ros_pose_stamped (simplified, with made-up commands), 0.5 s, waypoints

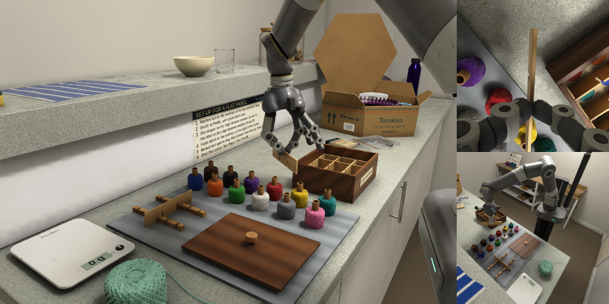R 469 -381 140, -8 -5 -100, -81 -58 10, 0, tips 0 -13 175, 30 95 176, 0 8 177, -30 95 176. Base. Camera 285 567 442, 33 -89 -31, -94 -35 -1
pose: {position: {x: 0.4686, y: -0.3808, z: 0.1397}, orientation: {x: 0.889, y: -0.455, z: -0.023, w: 0.042}}
gripper: {position: 0.0000}
thumb: {thumb_x: 0.0000, thumb_y: -0.0127, thumb_z: 0.1748}
index: {index_x: 0.0303, index_y: 0.0951, index_z: 0.1765}
middle: {middle_x: 0.0000, middle_y: 0.0078, middle_z: 0.1774}
ring: {ring_x: -0.0303, ring_y: 0.0947, ring_z: 0.1765}
base: {forward: 0.0000, left: 0.0000, turn_left: 0.000}

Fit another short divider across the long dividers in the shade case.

pose: {position: {x: 0.3291, y: -0.5011, z: 0.1374}, orientation: {x: 0.971, y: -0.233, z: -0.013, w: 0.047}}
thumb: {thumb_x: 0.0000, thumb_y: -0.0046, thumb_z: 0.1714}
index: {index_x: 0.0303, index_y: 0.0956, index_z: 0.1762}
middle: {middle_x: 0.0000, middle_y: -0.0041, middle_z: 0.1715}
ring: {ring_x: -0.0303, ring_y: 0.0943, ring_z: 0.1767}
